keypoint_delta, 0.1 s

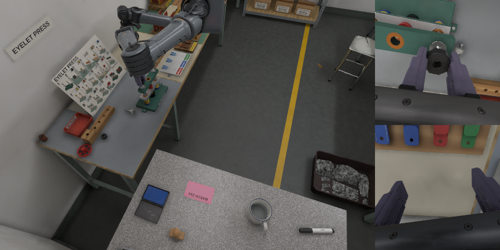R -423 984 1368, 0 100 0, -12 0 -99, 94. L -287 911 914, 0 100 0, -35 0 -94, 31. Base. Camera 1919, -3 83 56, 100 4 0

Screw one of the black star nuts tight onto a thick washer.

R500500500 L500505500503500509496500490 B500500500
